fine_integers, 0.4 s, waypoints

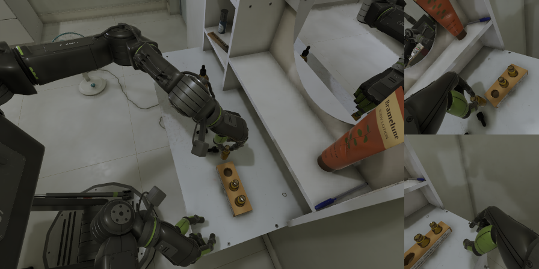R 468 -118 56, 65 29 -70, 41 -91 0, 17, tips 15 24 124, 15 69 125, 6 43 74, -10 40 66, -22 39 60. L 565 69 104, 0 1 -100, -99 15 0, 4, tips 15 -32 124, 16 -58 125, 7 -45 63, -10 -43 56, -22 -42 51. Base. Camera 428 -161 594, 13 50 -86, 98 -19 4
46823,-11837,5585,-27000,-5840,-11264,1731,1471,2385,12422,1525,6884,12502,643,4348,7435,-988,4030,6630,-2159,3921,6006,56468,6895,10447,-20474,23773,98,421,1521,-3241,12374,1583,-5837,12491,655,-4488,6315,-996,-4281,5587,-2179,-4161,5091,0,0,0

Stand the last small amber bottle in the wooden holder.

46818,-11880,5597,-26998,-5850,-11269,1727,1483,2374,12424,1510,6910,12505,638,4345,7441,-989,4031,6640,-2139,3922,6013,56669,2432,9295,-20466,23758,47,0,1613,-4452,12011,1766,-4728,12117,651,-4486,6300,-1005,-4317,5561,-2127,-4126,5092,-2,4,-2
